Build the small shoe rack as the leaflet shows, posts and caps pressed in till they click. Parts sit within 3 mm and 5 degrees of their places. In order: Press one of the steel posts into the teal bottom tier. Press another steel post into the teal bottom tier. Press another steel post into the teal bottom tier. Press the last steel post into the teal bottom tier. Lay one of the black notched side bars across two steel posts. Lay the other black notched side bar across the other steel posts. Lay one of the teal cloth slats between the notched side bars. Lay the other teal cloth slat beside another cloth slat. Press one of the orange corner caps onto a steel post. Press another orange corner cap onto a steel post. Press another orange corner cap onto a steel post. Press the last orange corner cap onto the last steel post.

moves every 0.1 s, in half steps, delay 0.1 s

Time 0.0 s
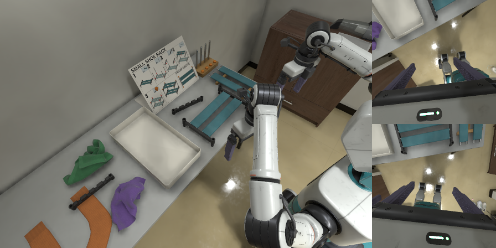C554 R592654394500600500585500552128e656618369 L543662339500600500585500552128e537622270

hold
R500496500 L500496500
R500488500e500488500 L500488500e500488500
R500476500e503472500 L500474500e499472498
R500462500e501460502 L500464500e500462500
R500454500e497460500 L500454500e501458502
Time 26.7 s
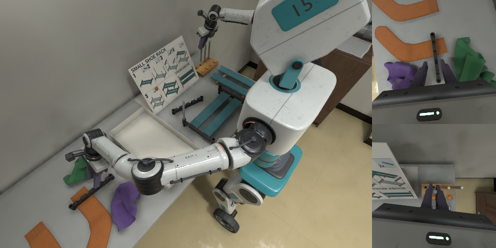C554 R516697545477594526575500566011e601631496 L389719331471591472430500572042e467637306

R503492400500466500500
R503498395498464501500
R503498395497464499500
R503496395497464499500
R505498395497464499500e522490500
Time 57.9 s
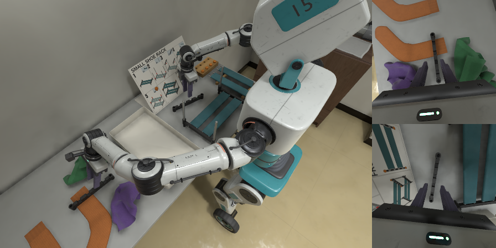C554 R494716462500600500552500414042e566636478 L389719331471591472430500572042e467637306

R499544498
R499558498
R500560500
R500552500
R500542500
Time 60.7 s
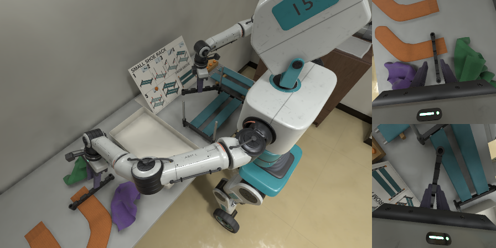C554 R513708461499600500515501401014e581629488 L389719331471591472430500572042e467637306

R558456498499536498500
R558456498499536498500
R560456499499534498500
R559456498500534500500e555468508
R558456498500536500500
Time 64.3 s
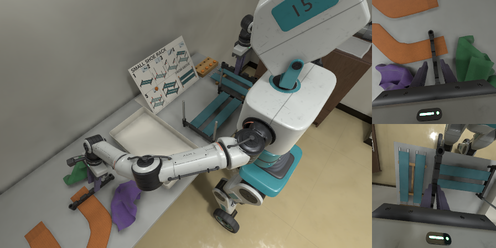C554 R563686469499600499435499424014e634621495 L386729329471591471430500572042e466642311

L490532491
L493528492500500500460
L493518494500500500460
L497508497500500500460
hold
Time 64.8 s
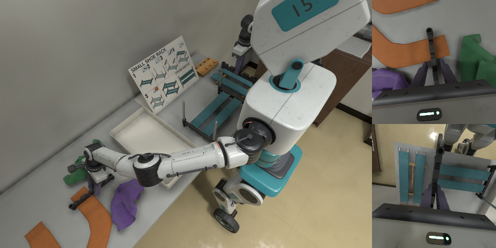C554 R563686469499600499435499424014e634621495 L383738327471591472431500572042e465647315

hold
L500500500500500500477
hold
hold
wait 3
R500506500 L500474500
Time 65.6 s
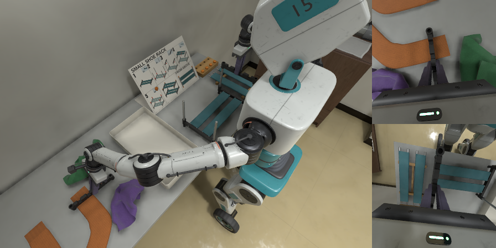C554 R563686469499600499435499424014e634621495 L383738327471591472431500572014e465647315

R500512500 L501446502
R502514499 L511432506500496500500
R500512500500500500528 L526430511500490500500e506460478
R500508500 L549440525500478500500
L572452540500470500500
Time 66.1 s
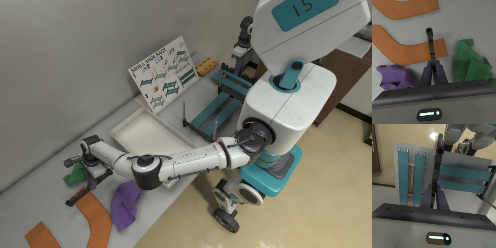C554 R563688469499600499435499424014e634621495 L386724329471591471428500570014e466640310

L584460548499466498500
L587464549499462498500
L587466551499462498500
L589466550499464498500
L589466550499464498500e497482519
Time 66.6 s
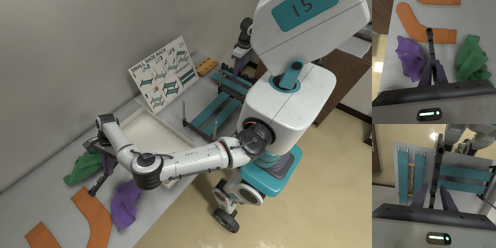C554 R563689469499600499435499424042e634622495 L408713341482591463410499543014e466634309

R500496500 L589466550501462497500e496478523
R500478500 L590466552501462497500
R499454503501500502500 L590468552499462498500
R497434510501500504500 L588466553499462498500
R496426523505500507500 L588466553501464497500
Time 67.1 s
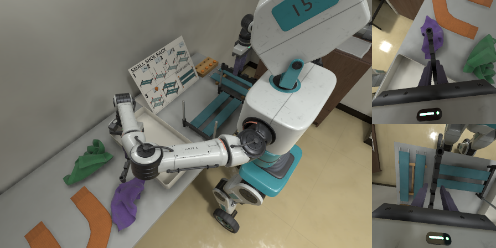C554 R562684470498600500435499424042e634620495 L433703355495591459400499510014e466629314

R490436549514500514500 L590466552501464497500
R484452573519500520500 L590466552499464498500e500478532
R484462582522502521500e537506491 L589466555499464498500e503462535
R485466581522502521500 L589466555500462500500e505464535
R488472565518500519500 L588466553502462499500e504476531
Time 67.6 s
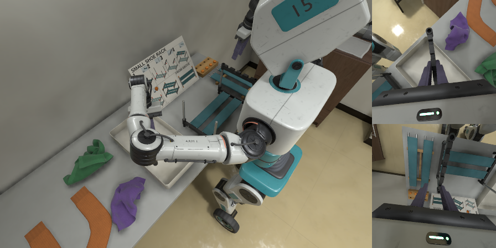C554 R559668485484598513434499425042e641619493 L457693369510591460403500476014e466623323

R491482547513500512500 L588466553501464497500e506476530
R495490526507500506500 L586466554501464497500
L586466554501464497500
L586464554499462498500
L584466554500464500500
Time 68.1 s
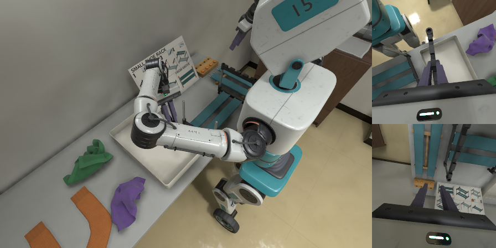C554 R557663496474594522434500425042e646621492 L481684384523591466417500444014e467616331

L577474551502470499500
L565482545501476497500
L547494537499486498500
L530506531500494500500e508492529
L516508517
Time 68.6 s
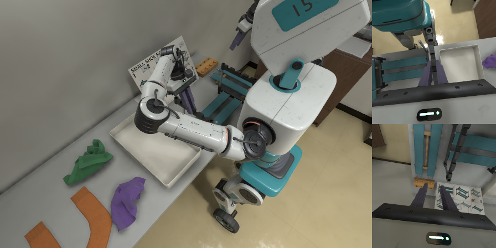C554 R557663495474594522434500425042e646621492 L501678397530591473434500425014e470612341

hold
hold
hold
hold
L507504512502500499500
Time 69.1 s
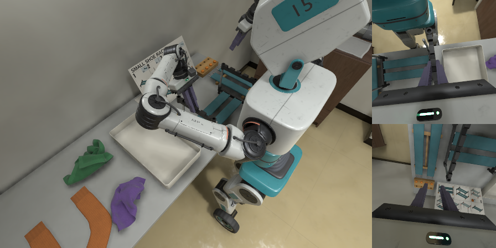C554 R557663495474594522434500424042e646621492 L503679399531591473435500424014e470611343

L516508524
L519510527
L519512525502502499500
L512516514
L504518505
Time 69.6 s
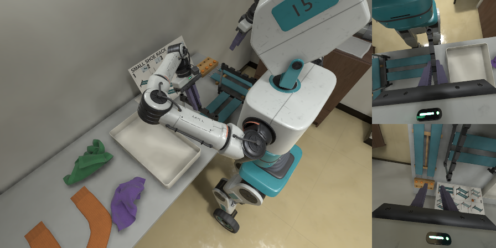C554 R558663496474594522434500425042e646621492 L507681404531591474434501425014e471612348

L500520500
L500518500
L500510500
hold
L498500501501500502500
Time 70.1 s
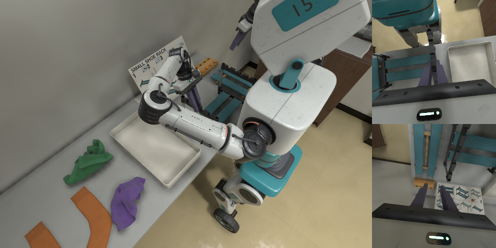C554 R557663495474594522434500424042e646621492 L507685405532591474434501425014e471614349

hold
hold
R498524505497500499529 L500506500
R496548512492500497500 L500512500
R495570519486500493500 L500514500
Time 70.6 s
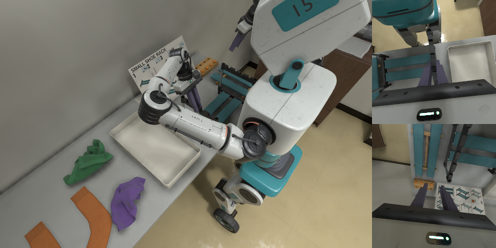C554 R557667496475595521434499424042e646622492 L507686405531592474434501425014e471614349

R494584524484500492500 L500512500500500500528
R495590526485500491500 L500508500
R495590526485500491500e482516509
R494590524484500492500e478512509
R494590524484500492500
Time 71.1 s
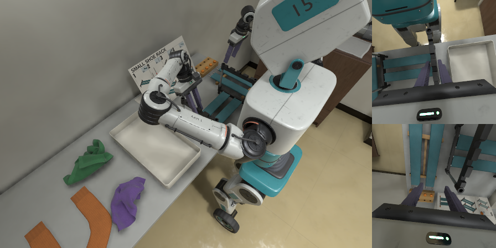C554 R556691503484599506434494425071e642628495 L507689405531591474434501425037e470615350

R496588523484498492500
R496582521486498493500
R497564519489500494500
R498544512492500497500 L500496500
R499522507497500499500 L500474500
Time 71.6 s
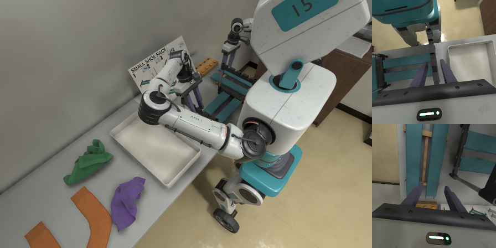C554 R555712508492599491434488426071e633633498 L507689405531592474434501425042e470615349

L499450498
L491434493501496502500
L476432484501494504500e509464468
L452450467503490507500
L431474452504484511500
